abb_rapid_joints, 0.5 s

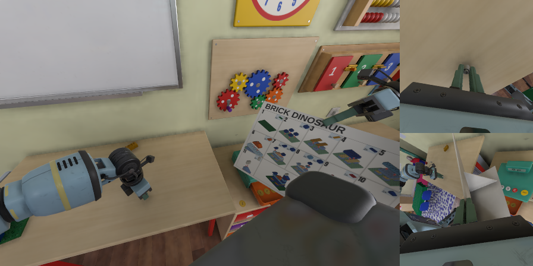R joints 145 117 -90 101 -54 98 -15, 289 -553 320, 43 59 -68, 32 -81 -50, 3. L joints 107 15 -105 85 -95 73 3, 503 42 27, -1 0 -100, -93 -36 1, 14. Torso joints 426. Base. Camera 179 -40 564, 67 -36 -65, -47 -88 0
T_ROB_R: MoveAbsJ [144.5,116.9,-89.9,100.9,-54.4,97.8,-14.7], vmax, fine, tool0;
T_ROB_R: g_MoveTo 2.7;
T_ROB_L: MoveAbsJ [107.3,15.0,-105.2,84.5,-94.8,72.5,2.5], vmax, fine, tool0;
T_ROB_L: g_MoveTo 14.4;
Set_torso [426.2];
Set_base [0.0,0.0,0.0];

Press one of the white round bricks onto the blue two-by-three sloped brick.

T_ROB_R: MoveAbsJ [144.5,116.8,-89.9,100.7,-54.2,97.9,-14.6], vmax, fine, tool0;
T_ROB_R: g_MoveTo 0.0;
T_ROB_L: MoveAbsJ [116.3,21.2,-103.1,106.4,-91.3,77.6,5.9], vmax, fine, tool0;
T_ROB_L: g_MoveTo 0.5;
Set_base [0.2,0.1,0.0];
